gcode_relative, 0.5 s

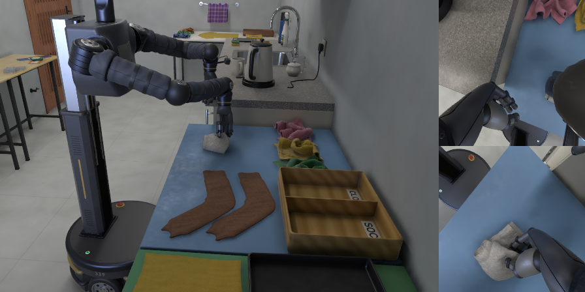R 506 7 42, 8 -79 -60, -6 60 -80, 7, tips 16 39 123, 21 61 126, 4 60 125, -13 55 122, -28 57 109. L 421 165 146, -33 -58 -74, -42 -61 67, 6, tips 15 -37 125, 21 -57 125, 4 -57 125, -13 -58 121, -28 -60 109. Base. Camera 697 -1381 670, -12 89 -43, 99 15 2

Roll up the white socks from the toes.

T1 G91 G1 X-1.9 Y7.2 Z-6.7 A17.5 B1.2 C-1.0 S22.4
T1 M100 (thumb) -2.2 -23.7 6.8
T1 M100 (index) 0.4 12.6 3.1
T1 M100 (middle) 0.2 7.7 1.5
T1 M100 (ring) 0.0 9.8 0.0
T1 M100 (little) -0.1 8.9 0.8
T2 G91 G1 X0.0 Y0.0 Z0.0 A0.0 B0.0 C0.0 S6.2
